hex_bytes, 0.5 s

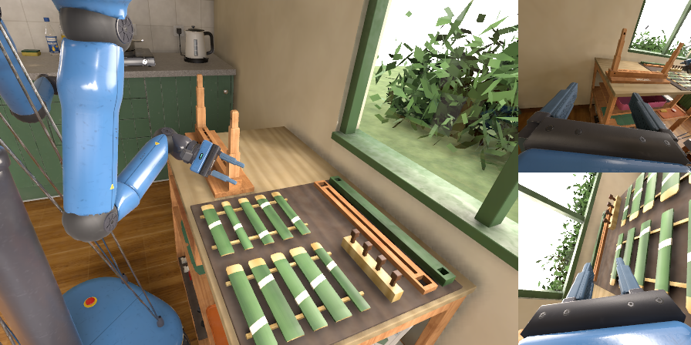R -33 446 729, 93 29 -23, -37 76 -53, 42. L -646 420 1277, 98 14 11, 11 0 -99, 94. Base. Camera 589, 4 52 86, 100 -7 0

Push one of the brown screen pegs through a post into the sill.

8B97D1A61594800BB58D1800800800800800800000800800800
